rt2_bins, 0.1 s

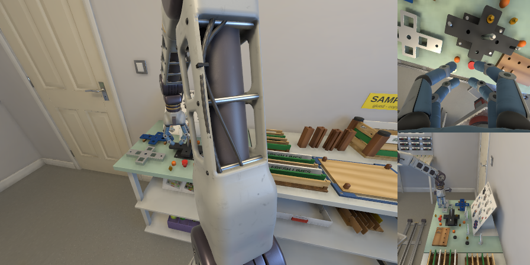R 710 -253 143, 0 -1 -100, -70 -71 0, 32, tips 18 -20 147, 18 27 147, -18 16 147, -18 -17 146. Base. Head -52 31. Camera 295 119 511, 52 -68 -51, -79 -61 0

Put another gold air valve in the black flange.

0 124 143 118 128 128 128 216 128 130 128 128 129 128 128 126 127 128 130 128 128 128 128 128 128
